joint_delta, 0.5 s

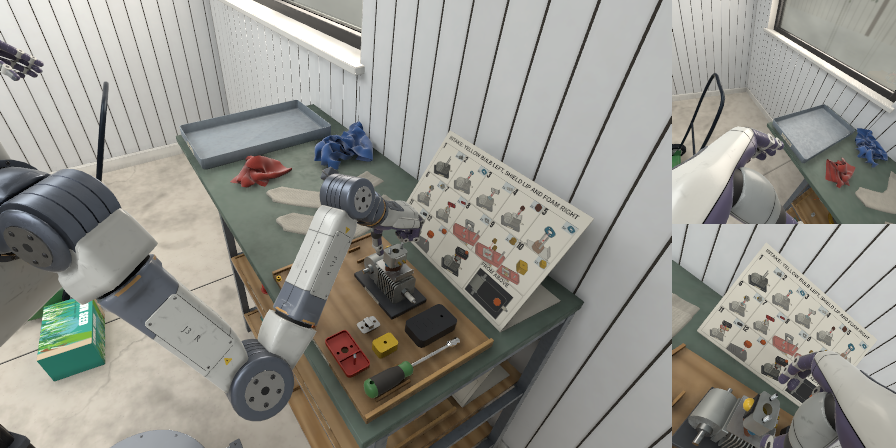R joints -3 35 38 114 18 -86 24, 425 -603 177, 12 -10 -99, 68 -72 15, 62, tips 15 9 125, 24 86 125, 7 86 125, -10 40 66, -21 39 59. L joints 47 71 -15 121 80 -73 85, 519 273 437, 25 -72 -64, -91 -41 11, 96, tips 15 12 123, 21 -106 124, 4 -106 125, -13 -107 122, -28 -104 102. Torso joints 789. Camera -219 -630 739, 75 18 -63, 23 -97 0

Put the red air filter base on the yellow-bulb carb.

R349396631656558458453503t500498500i500501500m500502500r500501499l500500500 L500499500500500500500500
